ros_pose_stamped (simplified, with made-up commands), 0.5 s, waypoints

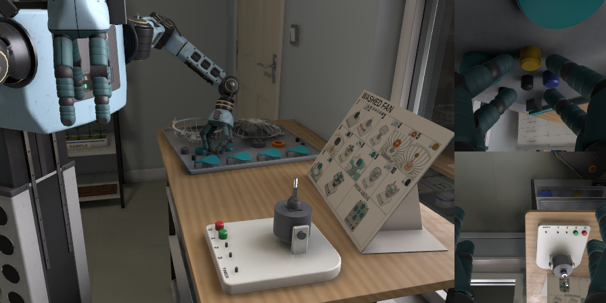R 343 -290 371, 0 0 -100, -57 82 0, 112, tips 19 -66 131, 19 66 131, -19 66 131, -19 -66 131. L 201 485 31, -5 -50 -87, 99 -10 0, 27, tips 19 21 131, 19 -22 131, -19 -21 131, -19 22 131. Base. Camera 673 -687 483, -32 88 -34, 94 34 1
right_pose: {position: {x: 0.3425, y: -0.2898, z: 0.3708}, orientation: {x: 0.299, y: -0.954, z: -0.001, w: 0.001}}
right_gripper: {position: 0.1117}
right_thumb: {thumb_x: 0.0186, thumb_y: -0.0659, thumb_z: 0.1311}
right_index: {index_x: 0.0186, index_y: 0.0657, index_z: 0.1312}
right_middle: {middle_x: -0.0186, middle_y: 0.0657, middle_z: 0.1312}
right_ring: {ring_x: -0.0186, ring_y: -0.0657, ring_z: 0.1312}
left_pose: {position: {x: 0.2006, y: 0.4852, z: 0.0310}, orientation: {x: 0.717, y: 0.647, z: -0.193, w: 0.172}}
left_gripper: {position: 0.0266}
left_thumb: {thumb_x: 0.0190, thumb_y: 0.0210, thumb_z: 0.1307}
left_index: {index_x: 0.0186, index_y: -0.0218, index_z: 0.1306}
left_middle: {middle_x: -0.0186, middle_y: -0.0210, middle_z: 0.1311}
left_ring: {ring_x: -0.0186, ring_y: 0.0216, ring_z: 0.1309}
base: {forward: 0.0000, left: 0.0000, turn_left: 0.000}

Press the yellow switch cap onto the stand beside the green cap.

right_pose: {position: {x: 0.3423, y: -0.2907, z: 0.3707}, orientation: {x: 0.299, y: -0.954, z: -0.002, w: -0.001}}
left_pose: {position: {x: 0.2005, y: 0.4850, z: 0.0310}, orientation: {x: 0.719, y: 0.646, z: -0.191, w: 0.169}}
left_gripper: {position: 0.0179}
left_thumb: {thumb_x: 0.0190, thumb_y: 0.0157, thumb_z: 0.1307}
left_index: {index_x: 0.0186, index_y: -0.0167, index_z: 0.1306}
left_middle: {middle_x: -0.0186, middle_y: -0.0144, middle_z: 0.1312}
left_ring: {ring_x: -0.0186, ring_y: 0.0152, ring_z: 0.1309}
